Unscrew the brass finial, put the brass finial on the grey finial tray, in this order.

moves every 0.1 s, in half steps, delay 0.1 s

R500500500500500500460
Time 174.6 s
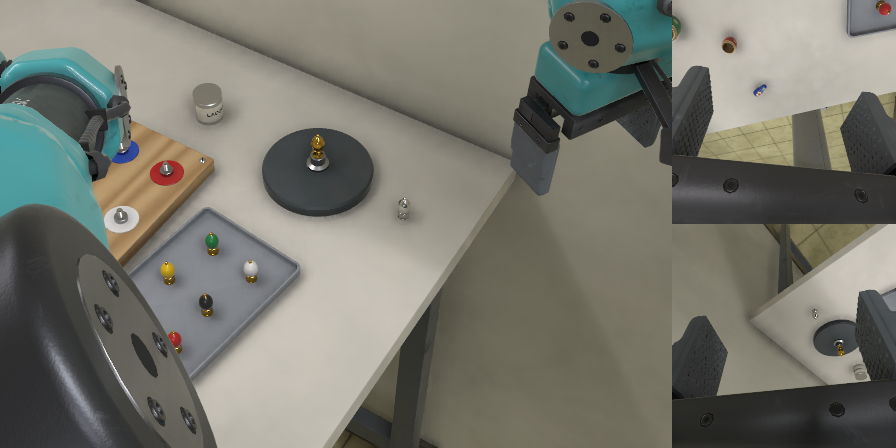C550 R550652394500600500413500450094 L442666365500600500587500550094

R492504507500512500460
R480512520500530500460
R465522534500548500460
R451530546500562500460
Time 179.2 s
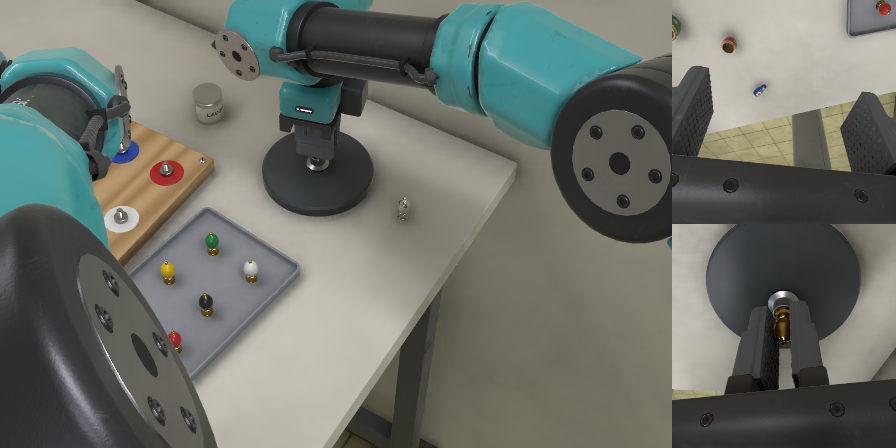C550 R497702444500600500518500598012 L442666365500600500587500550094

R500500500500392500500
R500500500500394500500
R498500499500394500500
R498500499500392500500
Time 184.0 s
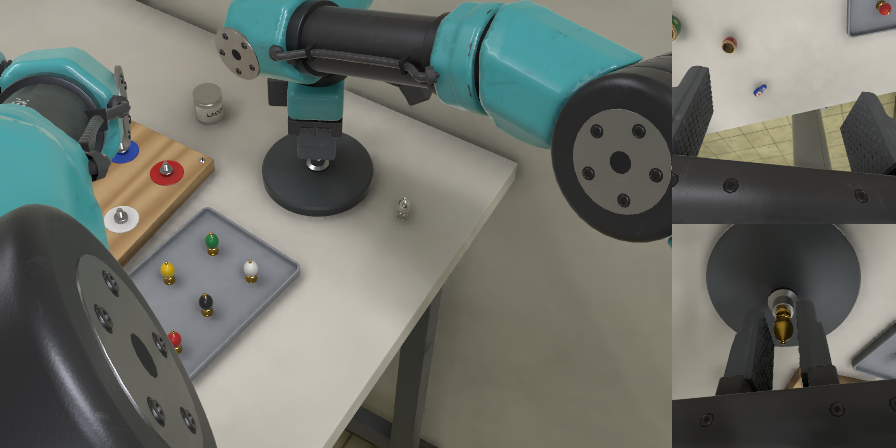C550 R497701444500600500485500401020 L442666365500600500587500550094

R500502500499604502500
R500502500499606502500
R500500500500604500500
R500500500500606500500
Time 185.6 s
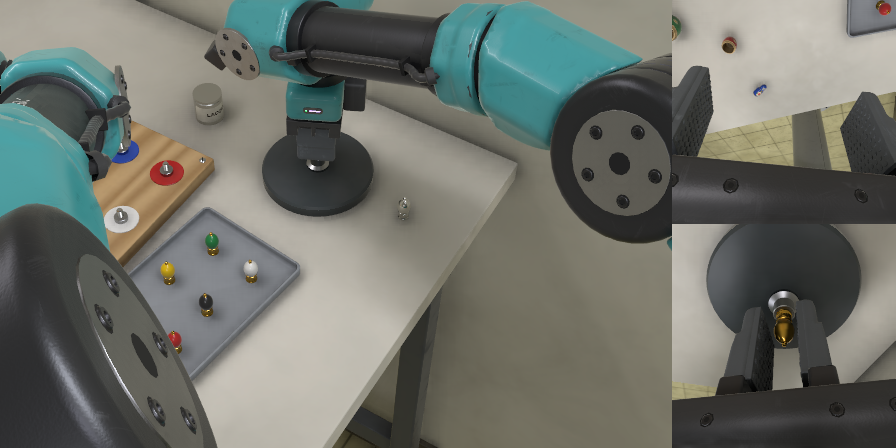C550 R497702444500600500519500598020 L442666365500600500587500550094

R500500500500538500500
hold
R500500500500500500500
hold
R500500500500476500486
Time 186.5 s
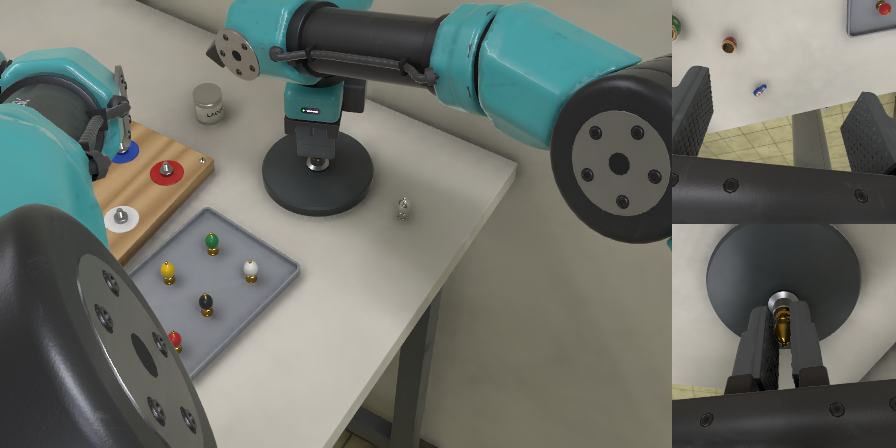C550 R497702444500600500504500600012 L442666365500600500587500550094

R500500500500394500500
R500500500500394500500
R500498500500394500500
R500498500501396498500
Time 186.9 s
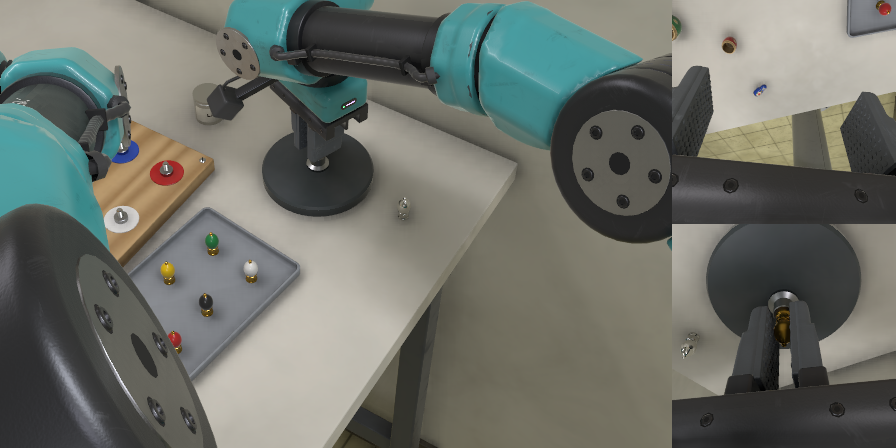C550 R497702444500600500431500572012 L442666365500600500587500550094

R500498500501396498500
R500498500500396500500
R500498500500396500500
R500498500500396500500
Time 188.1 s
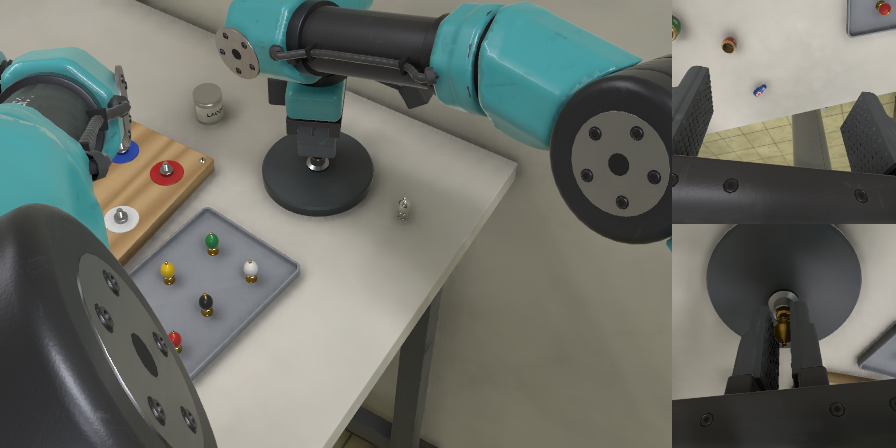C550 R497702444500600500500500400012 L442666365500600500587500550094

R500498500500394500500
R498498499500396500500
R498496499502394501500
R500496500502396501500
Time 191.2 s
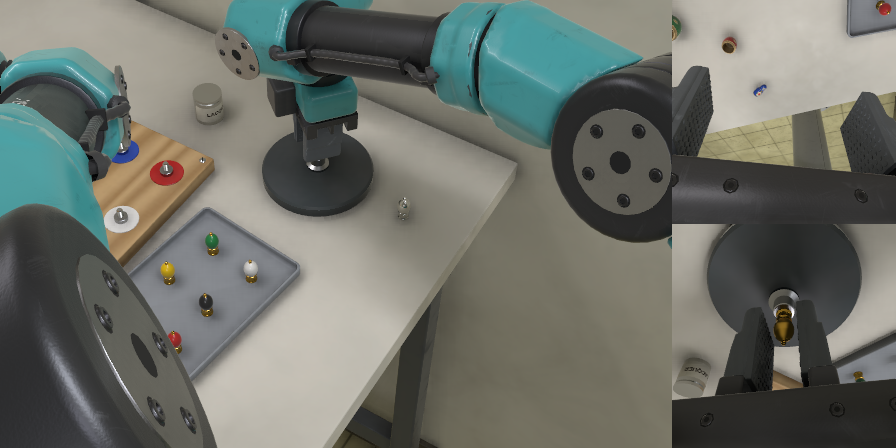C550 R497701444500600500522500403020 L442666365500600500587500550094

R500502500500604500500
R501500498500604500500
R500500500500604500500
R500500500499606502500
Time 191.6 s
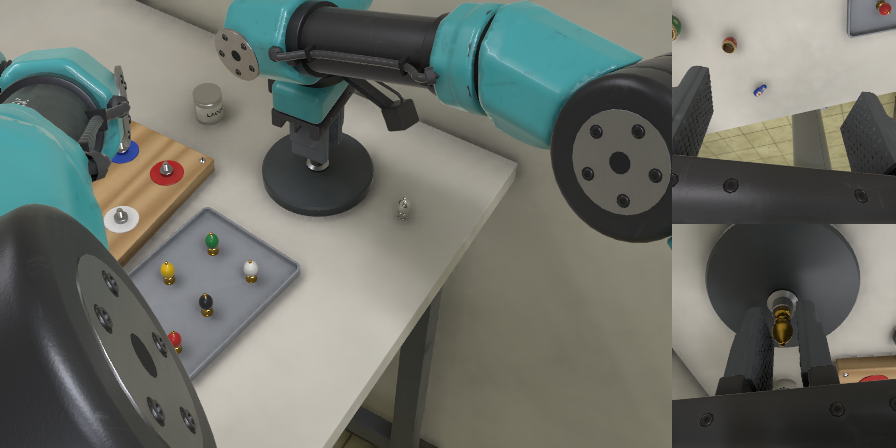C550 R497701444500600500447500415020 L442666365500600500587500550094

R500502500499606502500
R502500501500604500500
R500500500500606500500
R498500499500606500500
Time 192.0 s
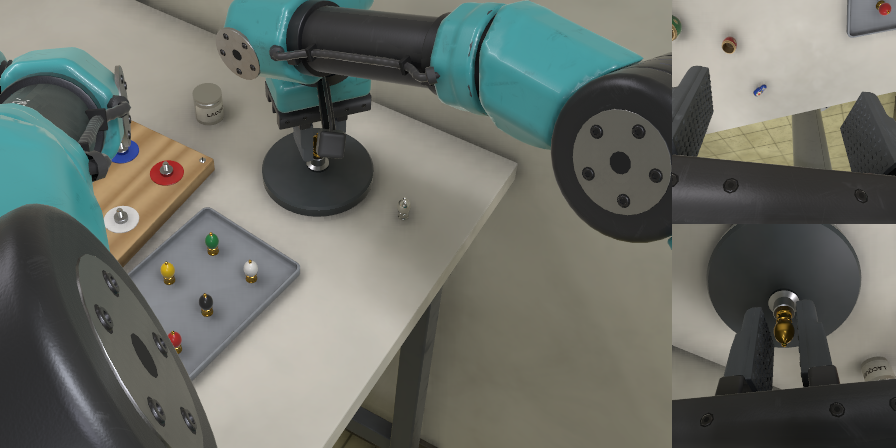C550 R497701444500600500402500480020 L442666365500600500587500550094

R500500500499604502500
R500502500499604502500
R500500500500604500500
R500500500500604500500
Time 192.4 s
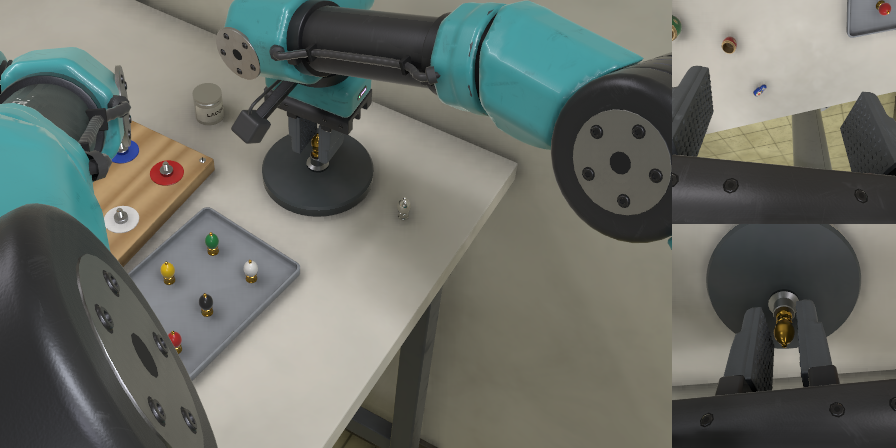C550 R497702444500600500417500555020 L442666365500600500587500550094

R500500500500606500500
R500500500500606500500
R500500500500604500500
R500500500499604502500
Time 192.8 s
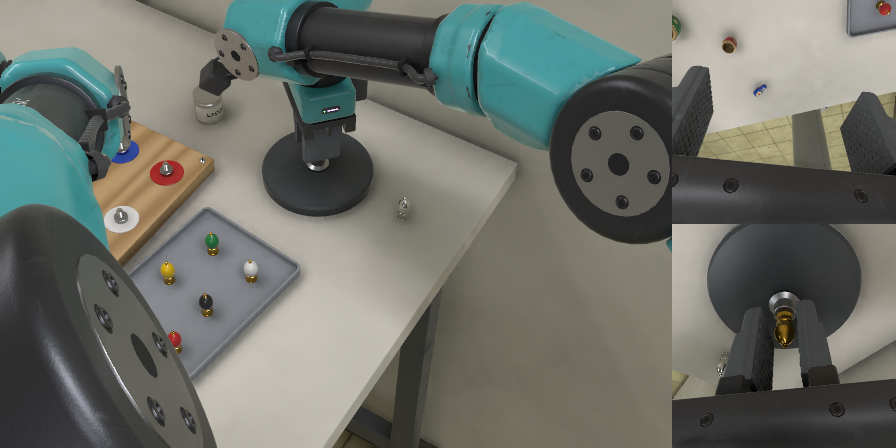C550 R497702444500600500481500598020 L442666365500600500587500550094

R500502500499606502500
R500500500500576500500
R500500500500534500500
R500500500
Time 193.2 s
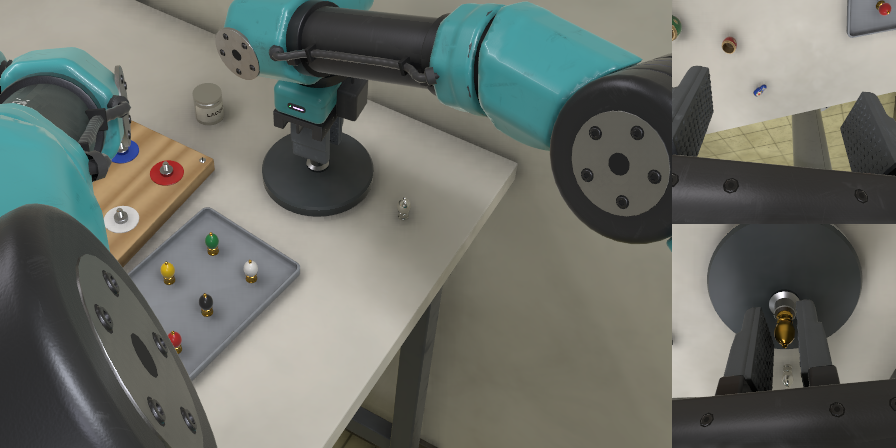C550 R497702444500600500544500590020 L442666365500600500587500550094

hold
R500500500500498500486
R500500500500472500500
R500500500501430498500
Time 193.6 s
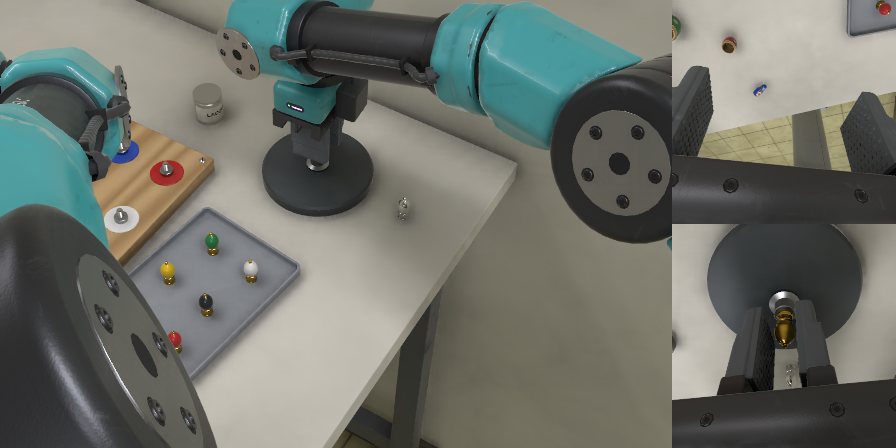C550 R497702444500600500542500591014 L442666365500600500587500550094

R500500500501402498500
R500500500500396500500
R498500499500396500500
R498500499500394500500
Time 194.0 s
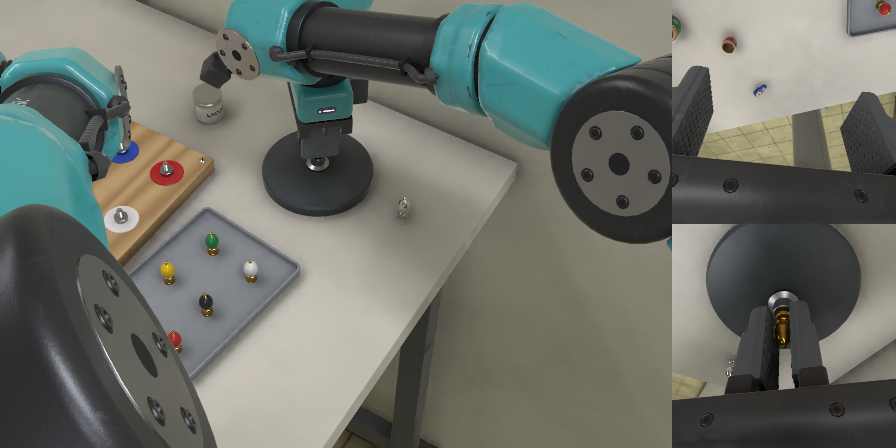C550 R497702444500600500472500596012 L442666365500600500587500550094

R500500500500396500500
R500498500500396500500
R500498500500396500500
R498498499500396500500
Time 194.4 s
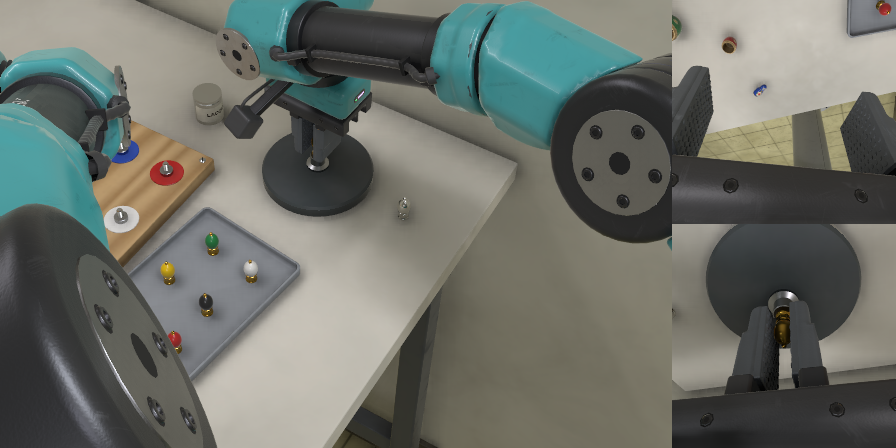C550 R497702444500600500412500547012 L442666365500600500587500550094

R498498499500396500500
R500498500500394500500
R500498500500396500500
R500498500501396498500
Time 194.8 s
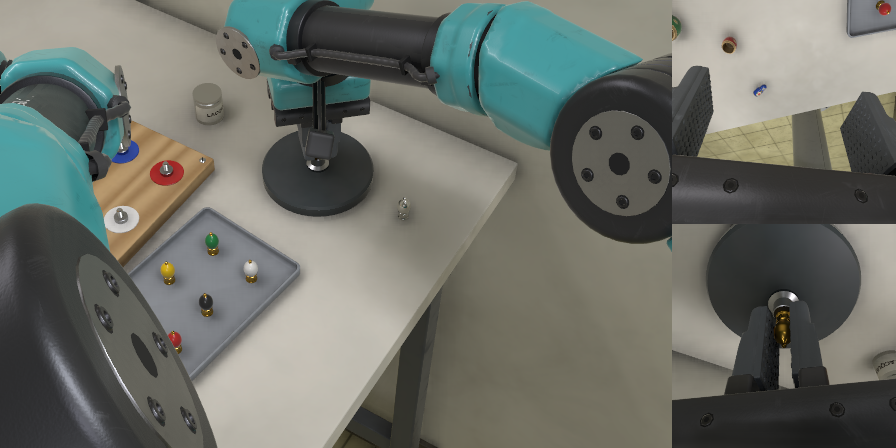C550 R497702444500600500405500470012 L442666365500600500587500550094

R498498499501394498500
R498498499500396500500
R500498500500396500500
R500498500500394500500
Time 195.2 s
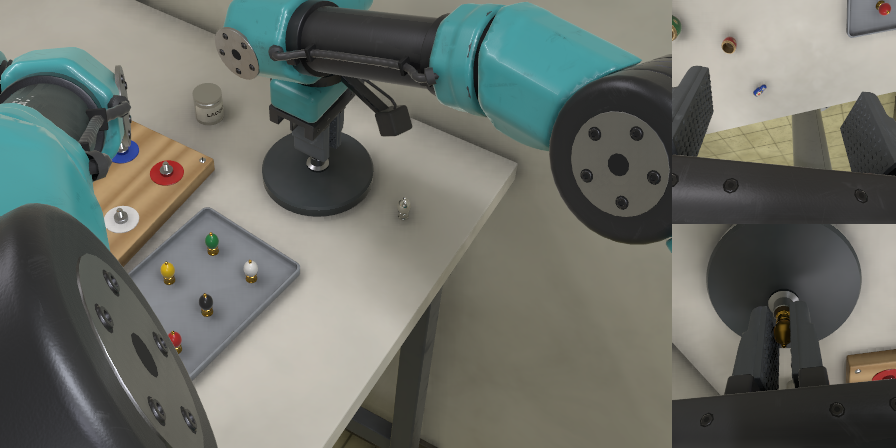C550 R497702444500600500454500411012 L442666365500600500587500550094

R500498500500396500500
R500498500500398500500
R500498500500396500500
R500498500502396501500
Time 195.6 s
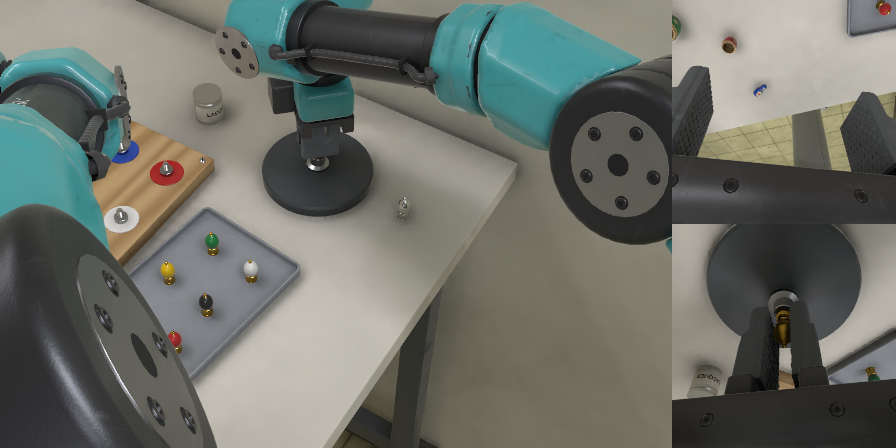C550 R497702444500600500531500405012 L442666365500600500587500550094

R500498500502394501500
R500496500501394498500
R500496500501394498500
R500496500500394500500
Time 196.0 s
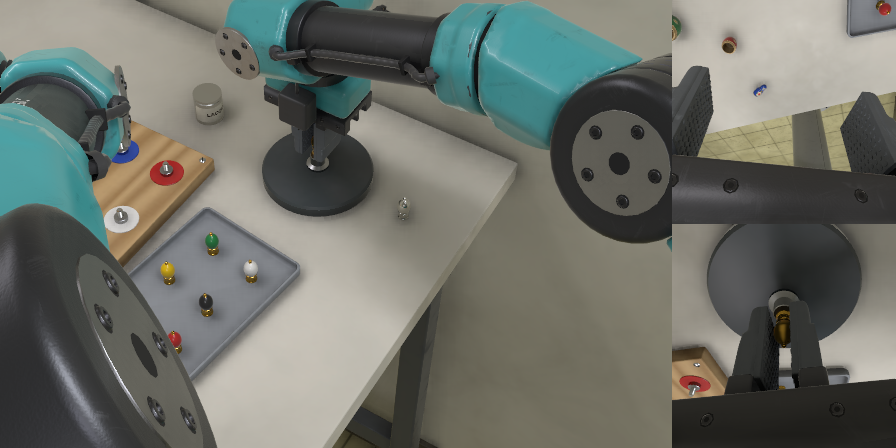C550 R497702444500600500590500456012 L442666365500600500587500550094

R500496500500396500500
R500496500500396500500
R500496500500394500500
R500496500500408500500
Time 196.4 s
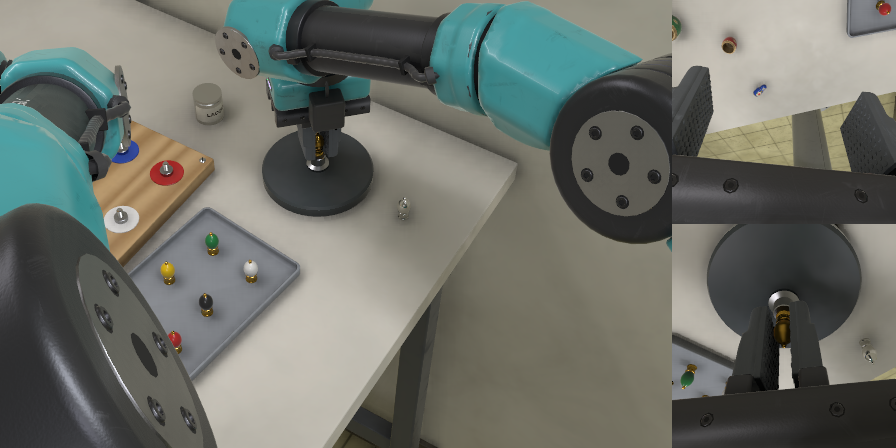C550 R497702444500600500594500533012 L442666365500600500587500550094

R500496500500448500500
R500496500500484500500
hold
hold
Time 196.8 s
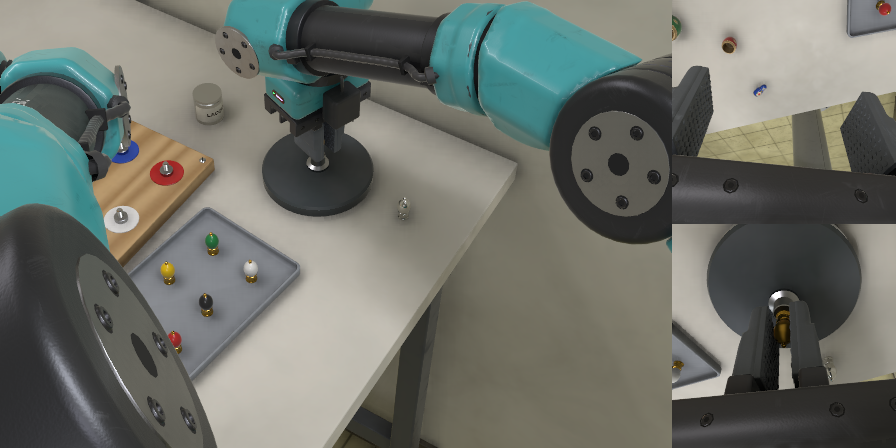C550 R497701444500600500578500562012 L442666365500600500587500550094

R500496500500544500510
R500496500500588500508
R500496500500604500500
R498502499500606500500
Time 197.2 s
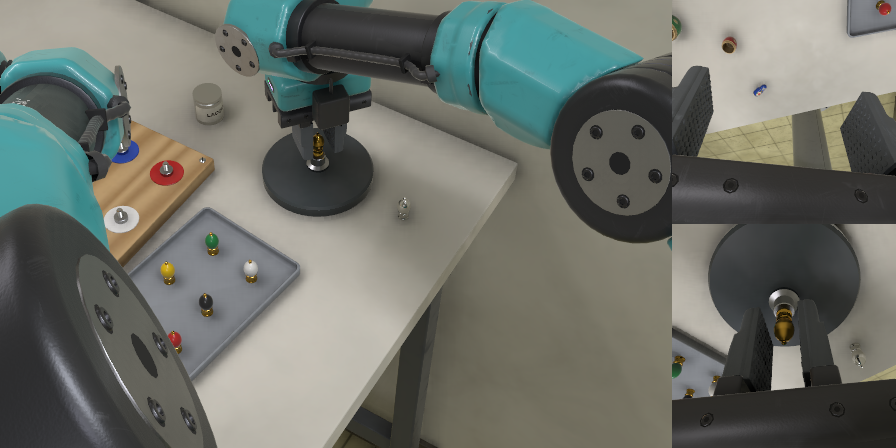C550 R497701444500600500597500525020 L442666365500600500587500550094

R498502499500604500500
R501502498500606500500
R503502500500606500500
R500500500499604502500
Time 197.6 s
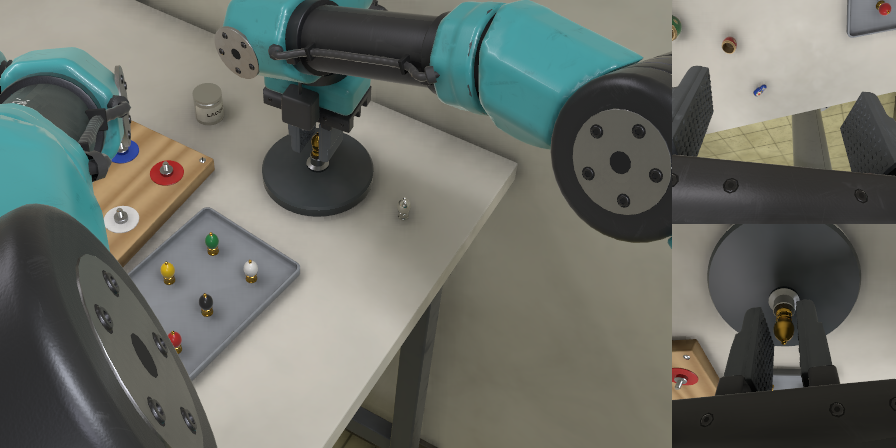C550 R497701444500600500585500448020 L442666365500600500587500550094

R499500502499604502500
R500500500500606500500
R500502500500604500500
R500500500500604500500
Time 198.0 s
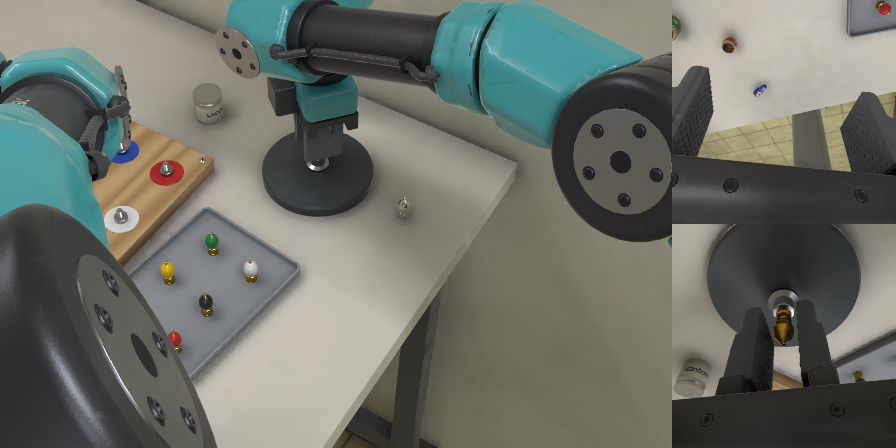C550 R497701444500600500522500402020 L442666365500600500587500550094

R500500500500604500500
R500500500499606502500
R500500500499604502500
R500500500500604500500
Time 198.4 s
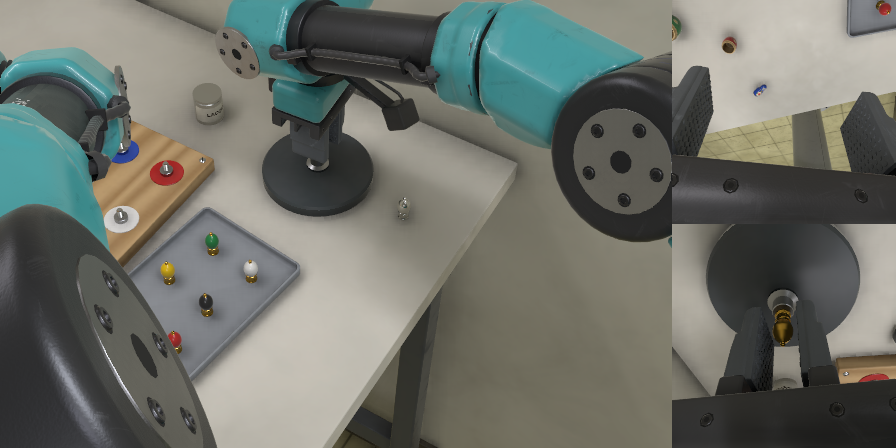C550 R497701444500600500446500416020 L442666365500600500587500550094

R500500500500604500500
R500500500499606502500
R500500500499606502500
R500500500500604500500
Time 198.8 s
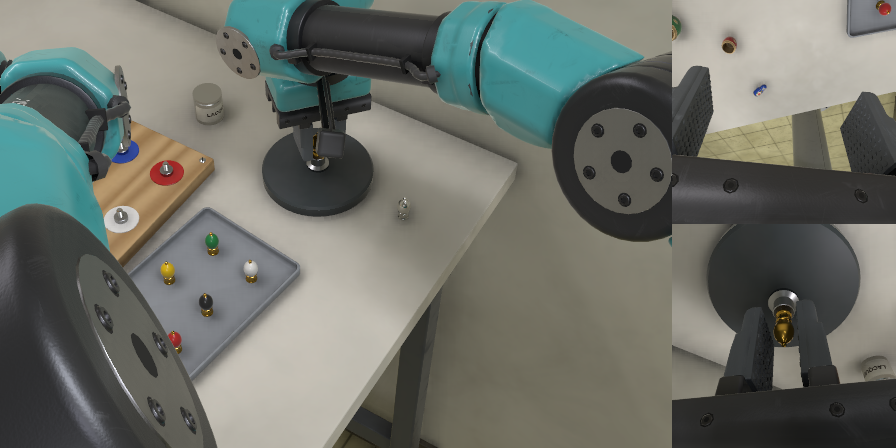C550 R497701444500600500402500480020 L442666365500600500587500550094

R500500500500604500500
R500500500500604500500
R500500500499604502500
R500502500499604502500
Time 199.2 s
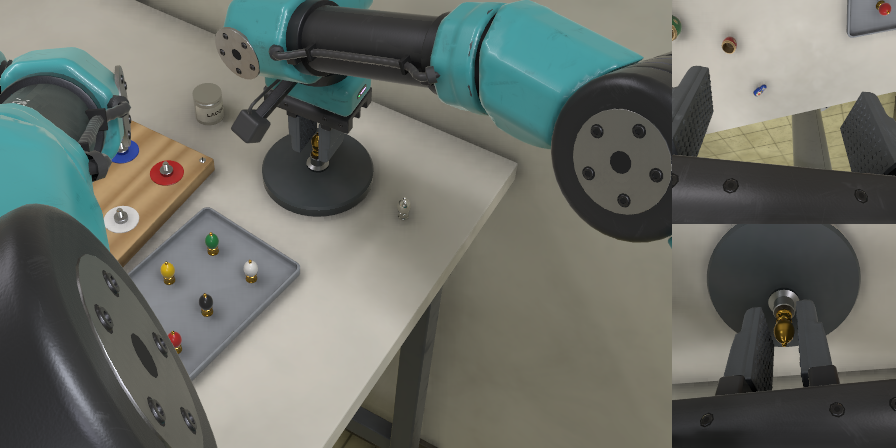C550 R497701444500600500417500556020 L442666365500600500587500550094

R500500500500604500500
R500500500500604500500
R500500500500606500500
R500500500500604500500
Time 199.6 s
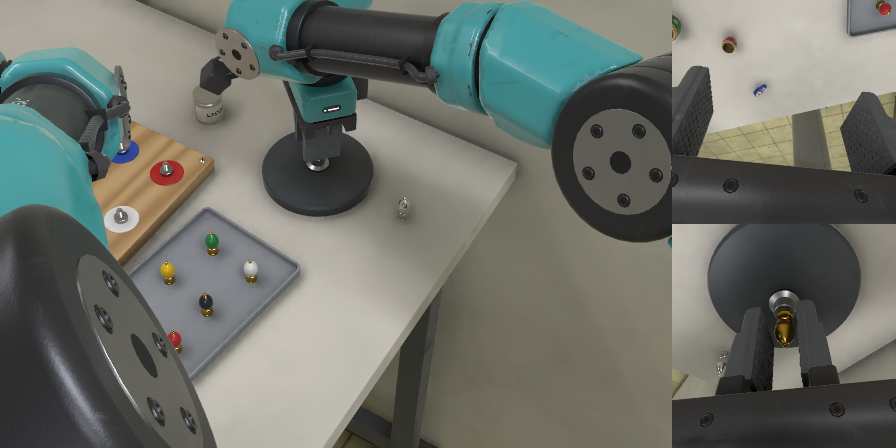C550 R497701444500600500481500598020 L442666365500600500587500550094

R500500500500604500500
R500500500499578502500
R500500500499536502500
R500500500
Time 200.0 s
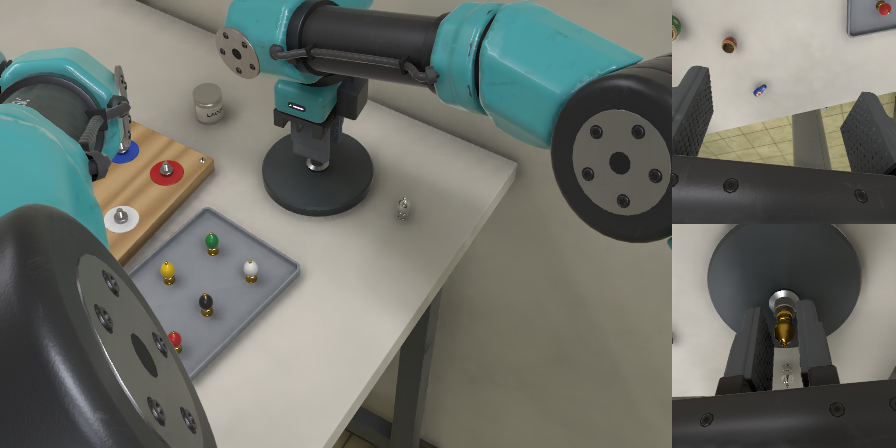C550 R497701444500600500544500590020 L442666365500600500587500550094

hold
R500500500501498498486
R500500500501472498500
R500500500500430500500
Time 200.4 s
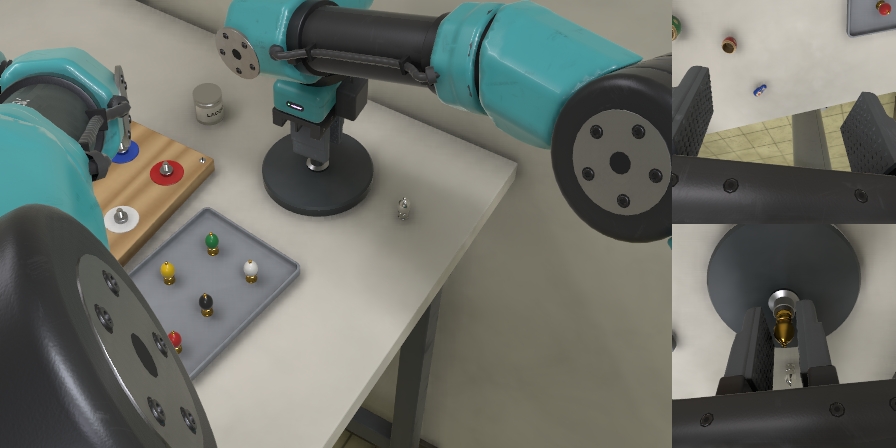C550 R497701444500600500542500591015 L442666365500600500587500550094

R500500500500402500500
R500500500500394500500
R498500499500396500500
R498500499500394500500
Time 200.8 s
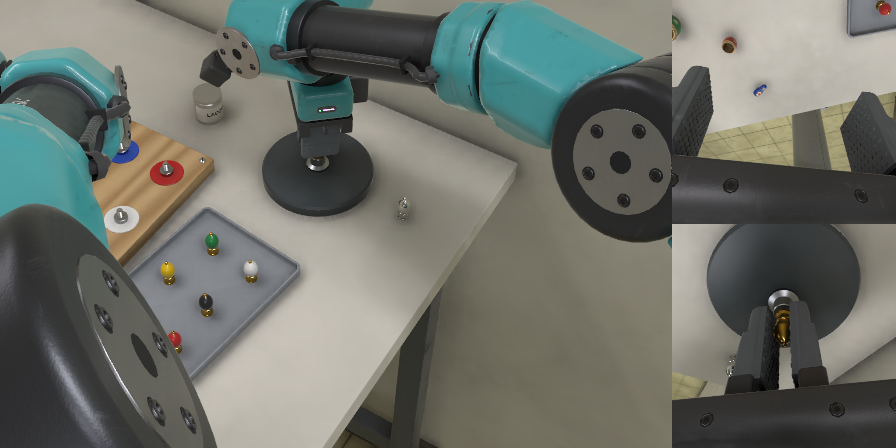C550 R497701444500600500473500596012 L442666365500600500587500550094

R500500500500394500500
R500500500500396500500
R500500500500396500500
R498500499501394498500
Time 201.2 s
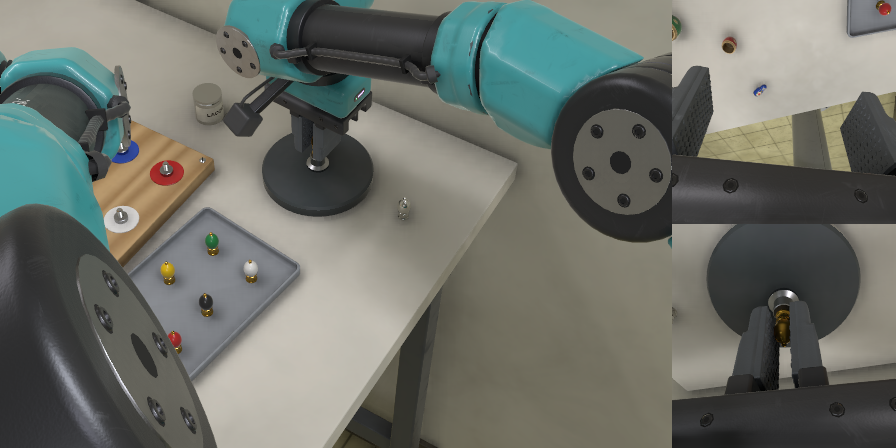C550 R497701444500600500412500547012 L442666365500600500587500550094

R498500499501396498500
R500500500500396500500
R500498500500396500500
R500498500500394500500
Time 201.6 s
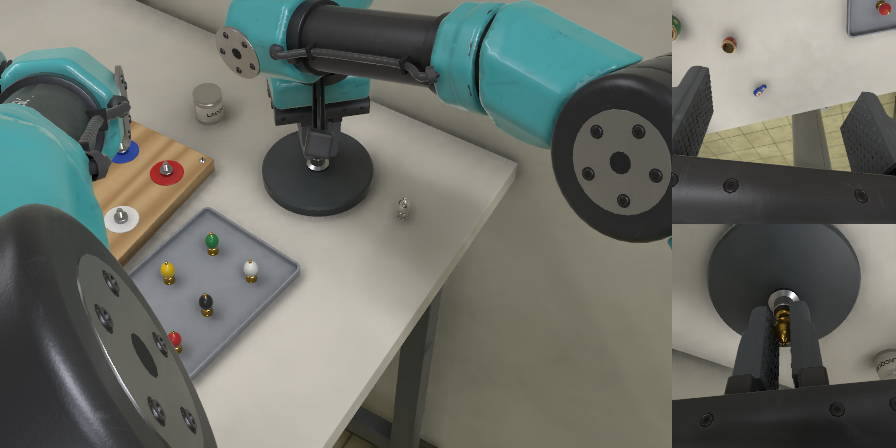C550 R497701444500600500404500470012 L442666365500600500587500550094

R498498499500396500500
R498498499500396500500
R500498500500394500500
R500498500500394500500
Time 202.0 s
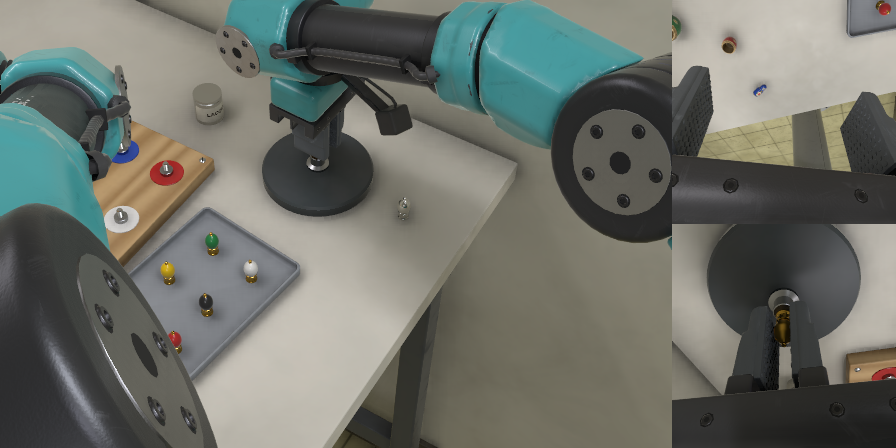C550 R497701444500600500454500411012 L442666365500600500587500550094

R500498500501396498500
R498498499501396498500
R498498499500396500500
R500498500500394500500
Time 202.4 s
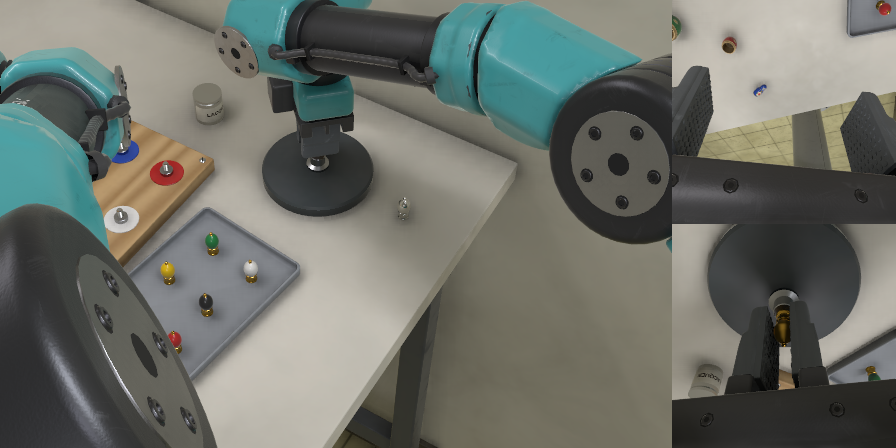C550 R497701444501600500531500405012 L442666365500600500587500550094

R500498500500396500500
R500498500500394500500
R498498499500394500500
R498498499500396500500
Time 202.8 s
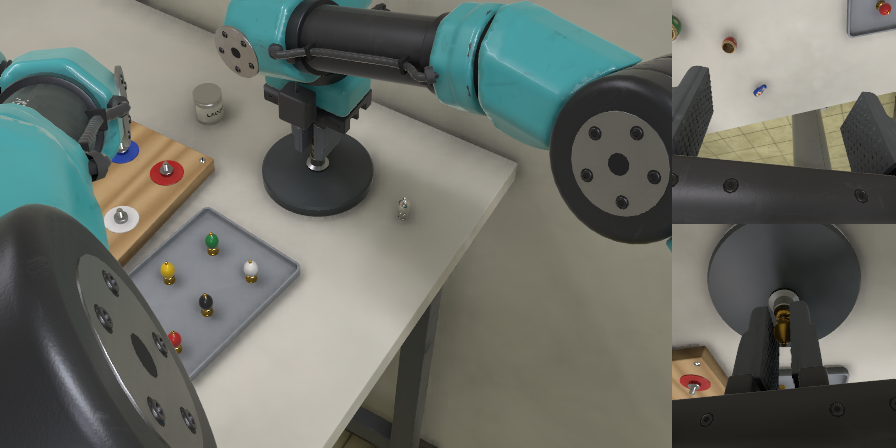C550 R497701444500600500590500456012 L442666365500600500587500550094

R500498500500396500500
R500496500500394500500
R500496500500396500500
R498496499500410500500
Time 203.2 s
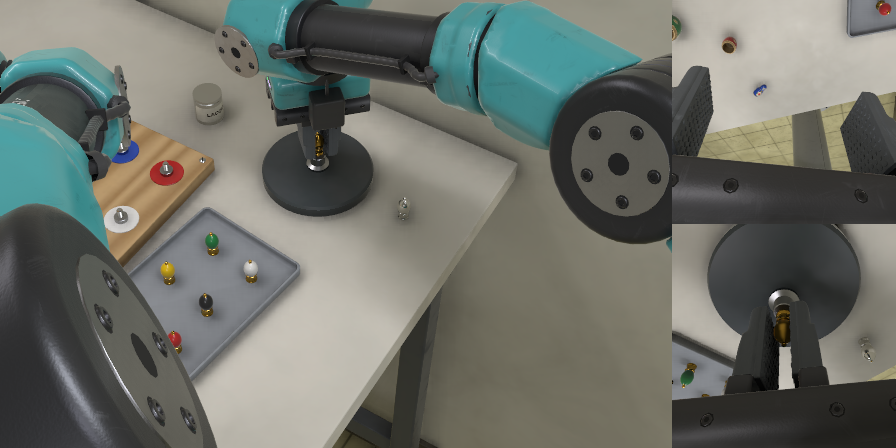C550 R497701444500600500594500533012 L442666365500600500587500550094

R498496499500448500500
R500496500500482500500
hold
hold
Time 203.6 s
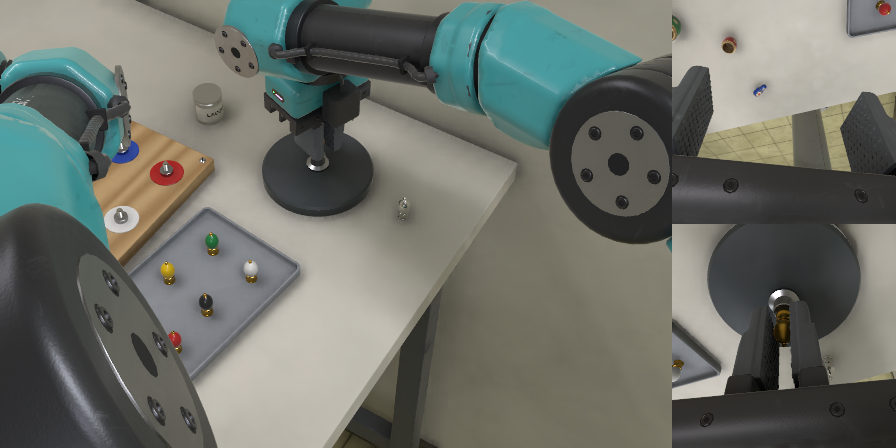C550 R497701444500600500578500563012 L442666365500600500587500550094

R500500500500500500500
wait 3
R500498500500542500510
R500498500500582500508
R498498499500598500500
R500500500500600500500
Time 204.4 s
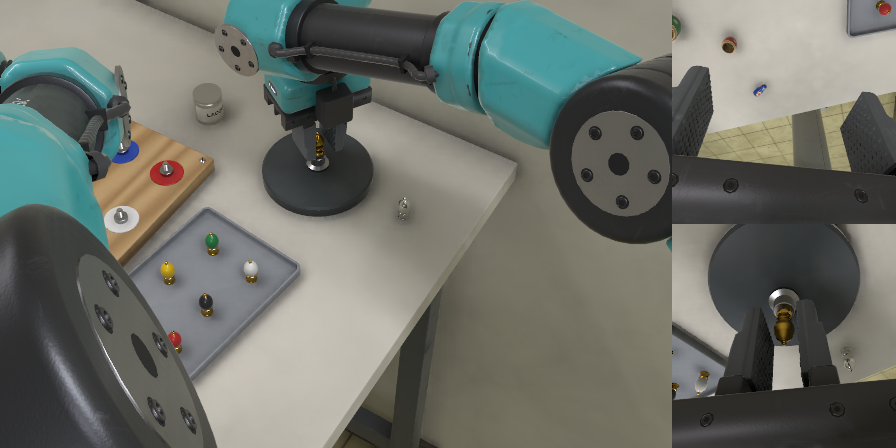C550 R497701444500600500593500536020 L442666365500600500587500550094

R500502500500604500500
R500502500500606500500
R500500500500606500500
R500500500500606500500
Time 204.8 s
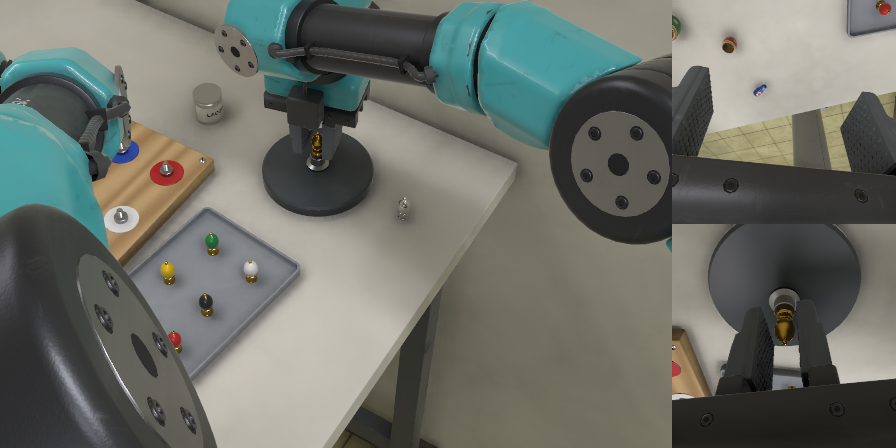C550 R497701444500600500592500460020 L442666365500600500587500550094

R500500500500604500500
R500500500500604500500
R500500500500604500500
R500502500500604500500
